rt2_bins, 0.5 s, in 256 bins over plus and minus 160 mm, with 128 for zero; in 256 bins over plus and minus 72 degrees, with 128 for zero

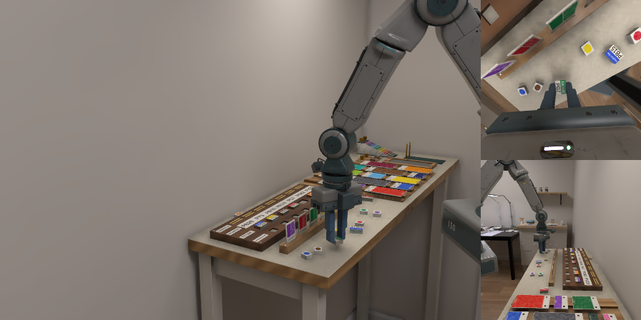R 449 -71 13, 0 0 -100, -93 -37 0, 20. Base. Camera 756 1027 491, -8 -96 -25, -100 9 -2

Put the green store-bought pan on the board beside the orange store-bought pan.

0 134 34 180 128 127 216 218 128 128 128
